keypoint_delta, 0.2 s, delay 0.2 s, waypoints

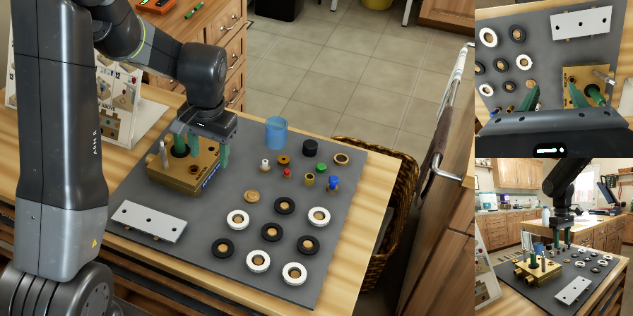R -63 708 714, -1 100 0, -90 -1 44, 58. Base. Camera 1677, 0 71 71, 100 1 0

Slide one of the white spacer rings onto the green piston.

R547554438502499498502500498 B500500500
